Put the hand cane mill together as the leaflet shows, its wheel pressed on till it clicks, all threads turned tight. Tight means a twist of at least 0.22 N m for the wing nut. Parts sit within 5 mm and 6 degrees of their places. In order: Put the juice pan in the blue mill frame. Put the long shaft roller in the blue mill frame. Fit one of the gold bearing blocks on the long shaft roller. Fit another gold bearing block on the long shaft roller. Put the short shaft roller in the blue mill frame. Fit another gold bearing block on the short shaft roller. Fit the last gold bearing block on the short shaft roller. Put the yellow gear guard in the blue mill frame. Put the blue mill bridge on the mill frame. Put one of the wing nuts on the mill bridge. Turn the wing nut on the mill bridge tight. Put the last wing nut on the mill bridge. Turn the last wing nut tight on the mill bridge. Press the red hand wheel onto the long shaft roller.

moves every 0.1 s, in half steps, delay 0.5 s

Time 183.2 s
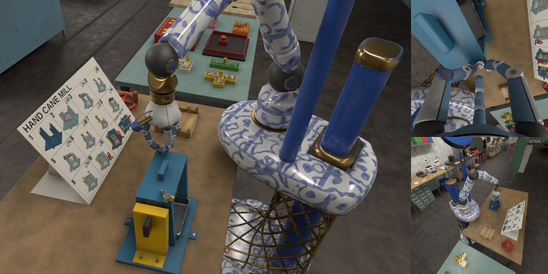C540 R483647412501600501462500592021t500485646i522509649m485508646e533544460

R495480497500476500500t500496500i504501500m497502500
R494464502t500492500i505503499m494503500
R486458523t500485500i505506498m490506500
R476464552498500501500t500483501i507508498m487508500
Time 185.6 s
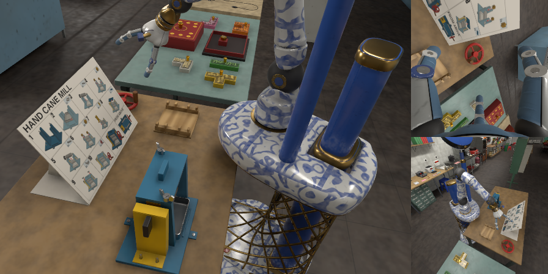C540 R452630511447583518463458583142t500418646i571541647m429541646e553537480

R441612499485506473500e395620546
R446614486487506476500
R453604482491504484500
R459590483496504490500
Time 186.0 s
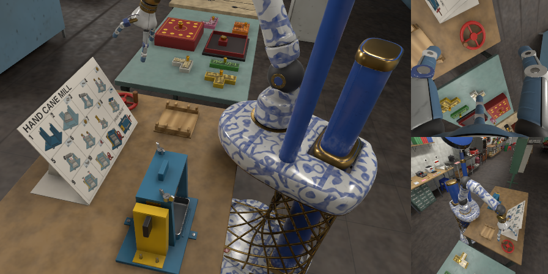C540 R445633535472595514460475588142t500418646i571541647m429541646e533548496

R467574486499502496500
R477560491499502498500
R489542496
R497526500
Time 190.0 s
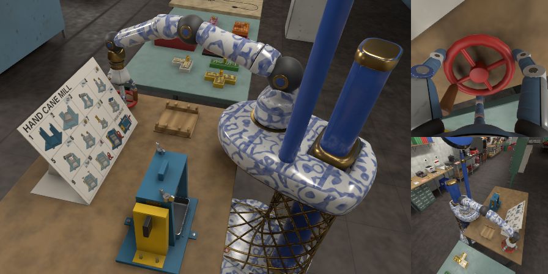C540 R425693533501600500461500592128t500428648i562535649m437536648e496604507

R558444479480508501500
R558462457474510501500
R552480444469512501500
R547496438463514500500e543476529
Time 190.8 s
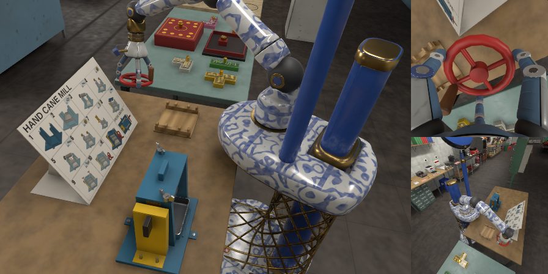C540 R444667528496597477470521593128t500428648i562536649m437536648e514574513

R548508424469508498500
R548510424469510498500
R548510424468510496500
R546510425468508496500
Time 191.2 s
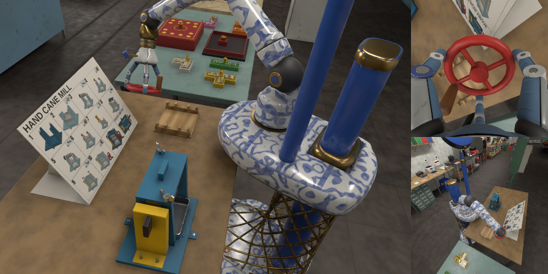C540 R454668512492589454478543588128t500428648i562536649m437536648e522569518

R545510424468508496500
R547510422468508496500e521526537
R547510422469506495500
R546508425469506495500
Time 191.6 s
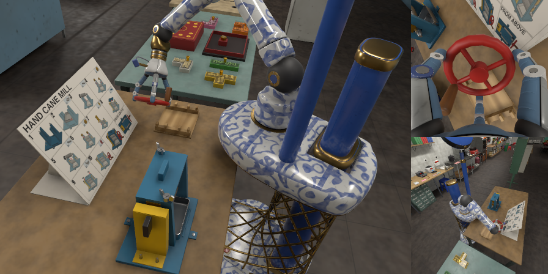C540 R464670496490577437485561578128t500428648i561536649m437536648e528567521

R545510424469506495500
R547510422470506496500
R547510422472504495500
R547510422473504494500
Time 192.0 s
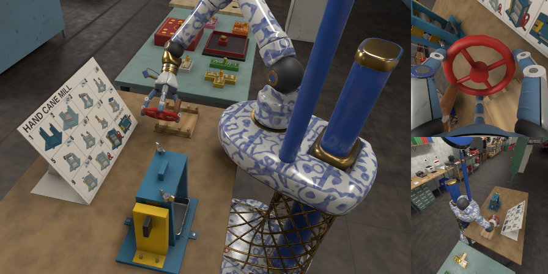C540 R475672479488561422491578562128t500428648i561536649m437536648e533570527

R542510426473504494500
R536508429473504494500
R523504422478502496500
R507502417485500497500
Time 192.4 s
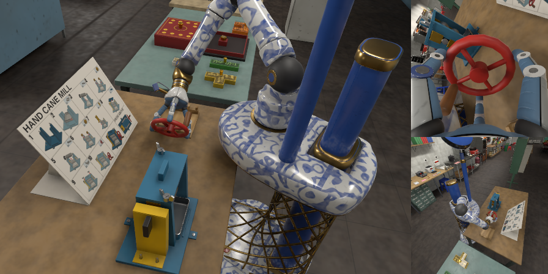C540 R485674462486544411497589545128t500428648i561536649m437536648e535578535

R497504426490500498500e478570506
R494508444492502499500e480562501
R495510464494502500500e486548499
R496512480
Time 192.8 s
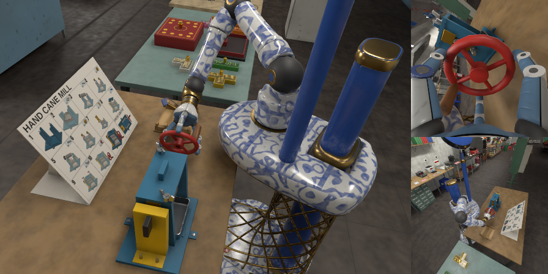C540 R493676446485527405502596527128t500428648i561536649m437536648e536593542

R498508491
R500502497
hold
hold
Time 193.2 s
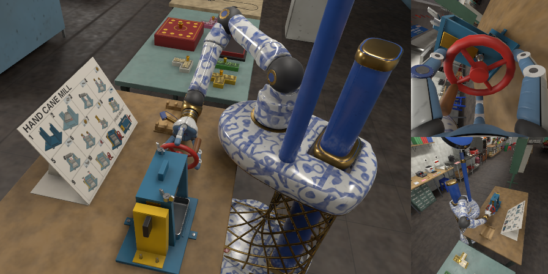C540 R493677431485520403503598520128t500428648i561536649m437536648e531607544

hold
R499500487499500498500m557465491
R499504474
R499502472497500500500
R497498476
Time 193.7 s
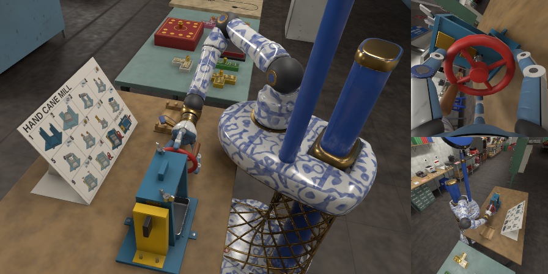C540 R492679429484520403503598520128t500428648i561536649m437536648e530611543

R497498481
R498500486
R499502493
R499504493
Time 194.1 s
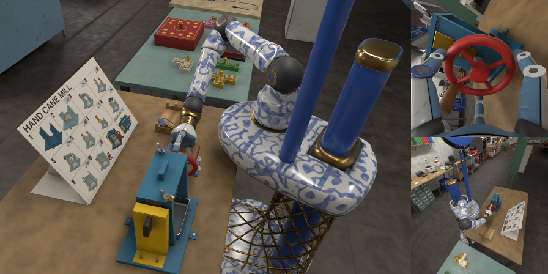C540 R492680426485519403503598519128t500428648i561536649m437536648e528614543

R499508493
R499510493
R499508496490500501500
R500508500481500503500
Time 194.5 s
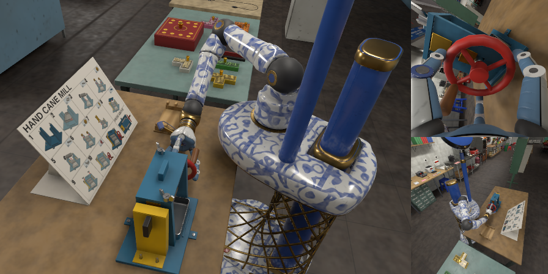C540 R492680423485519403503598518128t500428648i561536649m437536648e527618542

R502506499480500504500
R500506497481500503500
R499504496486500502500
R499500496491500502500
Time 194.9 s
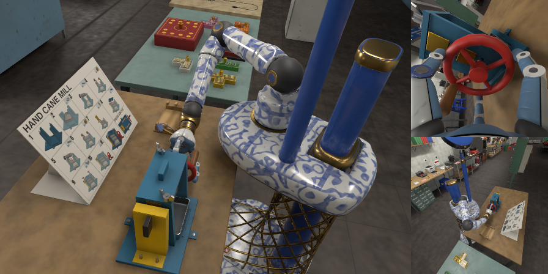C540 R492681422485517403503598517128t500427648i561535649m437535648e526619542

R500500497496500501500
hold
hold
R499498493
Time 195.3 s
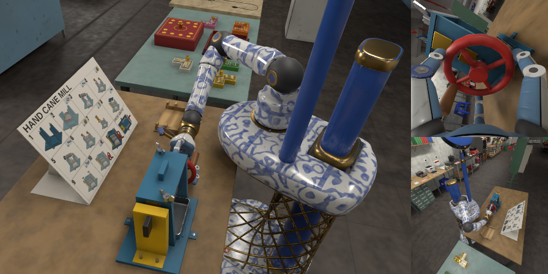C540 R492682421485502401501600502128t500427648i561535649m437535648e527629541

R498498486
R497498484
R497498484
R497498484
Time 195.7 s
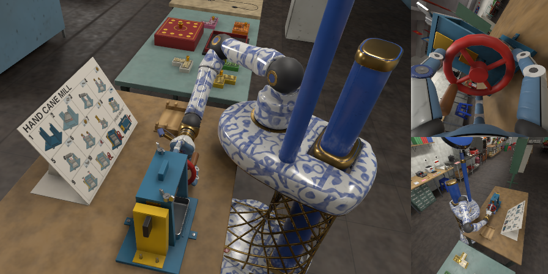C540 R491682421485499401500600499128t500427648i561535649m437535648e527632541

R497500479
R496500474
R496500474i445469492m557468492
hold
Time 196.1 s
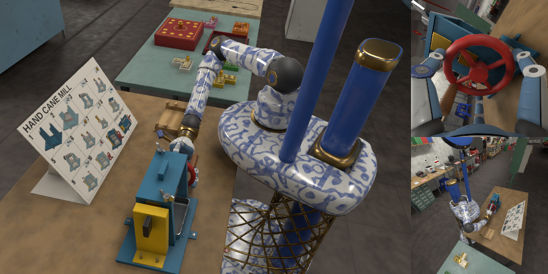C540 R491682418485499401500600499128t500427648i561535649m437535648e526633540

hold
R498498486
R500498494
R502500499
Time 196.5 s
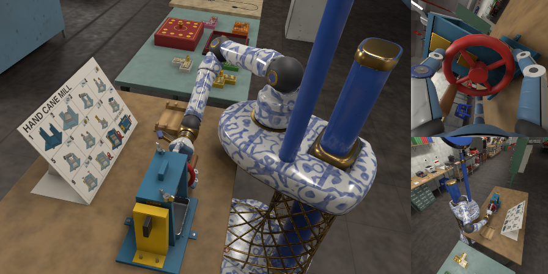C540 R491682418484499401500600499127t500427648i561535649m437535648e526634540

R503498503
R503498503
hold
hold
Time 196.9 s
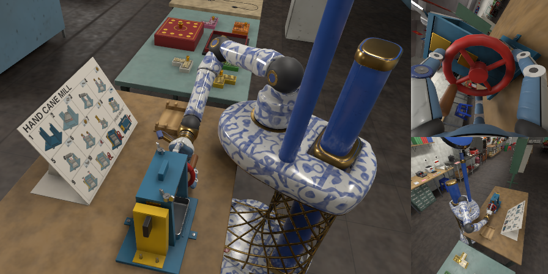C540 R491682418485499401500600499127t500427648i561535649m437535648e526634540

R503500503t500523503i471484502m530483502
R502500506t500500499i500500501m500500501
R502500506504500499500t500499500i501500500m499500500
R502500509t500499500i500501500m499501500
R503498519507500499500t500499500i500501500m499501500
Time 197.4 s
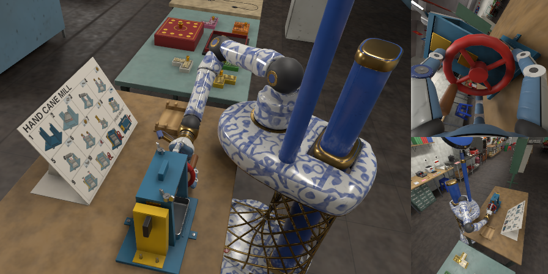C540 R491682418485499401500600499127t500427648i561535649m437535648e526634540

R506498529511500498500t500498501i501501501m498501501
R510498545516500497500t500492500i504502500m496502500
R510496557519500497500t500494499i505503499m496503499
R511490562519500497500i505503498m497502498
R511482562519498497500
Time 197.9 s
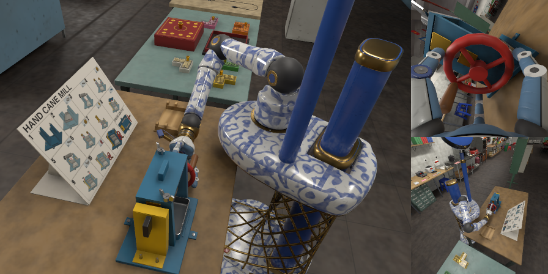C540 R491682419484501401501600501133t500424647i564536648m436537648e526632540

R510466557519498497500m498501499
R509454550520498496500
R508454540517498496500m499501500
R506460532513500497500i501501500
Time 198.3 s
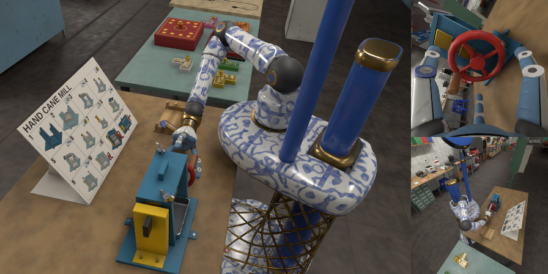C540 R493681430484513402503599513142t500418647i568539648m432539648e529620544

R504472520507500499500
R503484513
R501492507
R500496503500500500500
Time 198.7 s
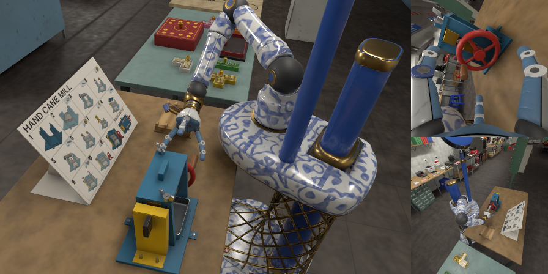C540 R495674442485528405505596528142t500418646i570540647m429541647e535597543

hold
hold
hold
hold
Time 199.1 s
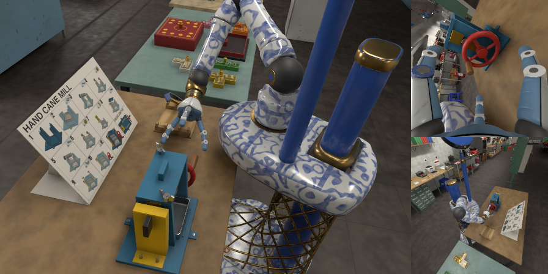C540 R496669446485533407506594532142t500418646i572541647m429541647e539583539

hold
hold
hold
hold
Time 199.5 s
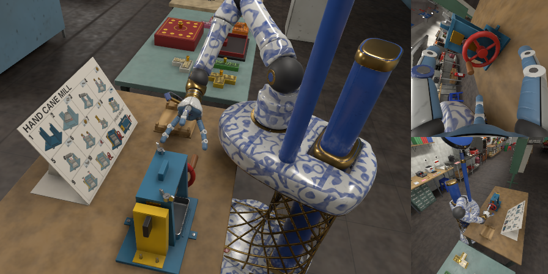C540 R496669446485533407506594533142t500418646i571541647m429541647e539583539

hold
hold
hold
hold
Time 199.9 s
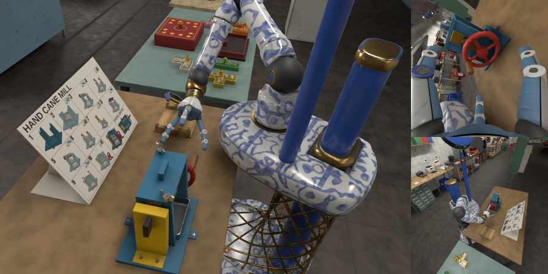C540 R496669446485533407506594533142t500418646i571541647m429541647e539583539

hold
hold
hold
hold
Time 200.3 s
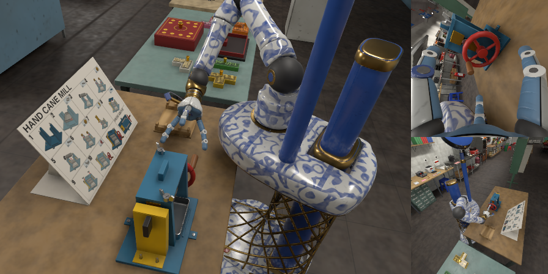C540 R496669446485533407506594533142t500418646i571541647m429541647e539583539

done
